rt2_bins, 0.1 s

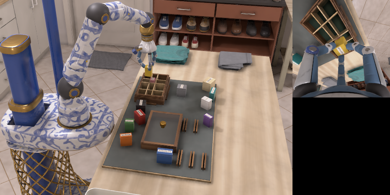R 333 374 153, 4 0 -100, -44 90 -1, 31, tips 0 -24 146, 19 12 145, -21 12 146. Base. Camera 640 -1230 1038, -16 82 -55, 98 20 0

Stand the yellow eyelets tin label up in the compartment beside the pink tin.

0 125 131 125 128 127 131 226 128 128 128 128 128 128 128 128 128 128 128 128
